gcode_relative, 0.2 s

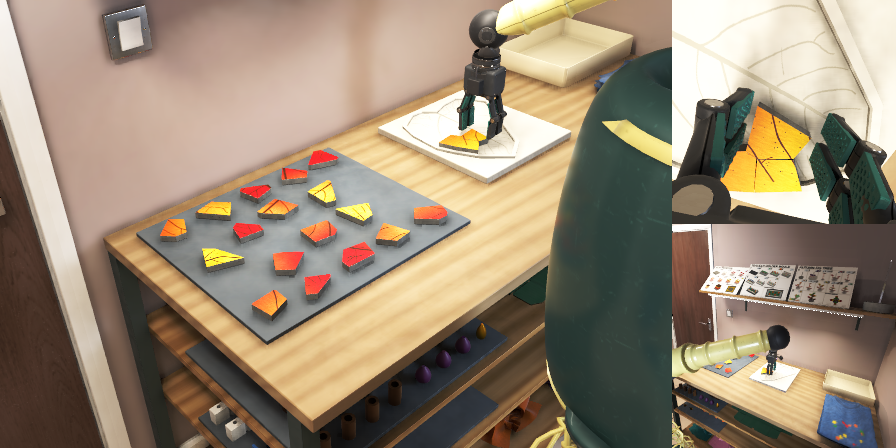R 694 -475 55, -1 2 -100, -100 -7 0, 64. Base. Camera -217 861 855, 60 -57 -56, -70 -71 -3

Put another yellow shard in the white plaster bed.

G91 G1 X-1.1 Y26.0 Z18.2 A-0.1 B0.4 C5.8 S69.8
